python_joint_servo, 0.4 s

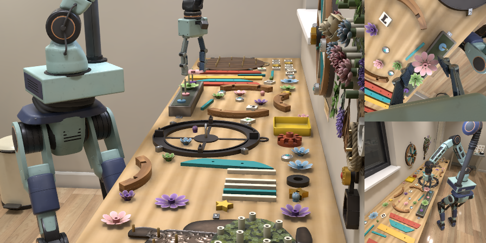R joints -69 32 30 105 -21 49 96, 14 481 949, 0 0 -100, 23 -97 0, 79. Torso joints 373. Base. Camera 1780 -581 1368, -83 47 -29, 50 86 -3
arm.servo_j([-1.198, 0.566, 0.525, 1.824, -0.368, 0.854, 1.668])
arm.gripper.move(0.079)
torso.move(0.373)
base.move(0.000, 0.000, 0.000)

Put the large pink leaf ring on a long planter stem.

arm.servo_j([-1.242, 0.566, 0.522, 1.844, -0.373, 0.833, 1.716])
arm.gripper.move(0.076)
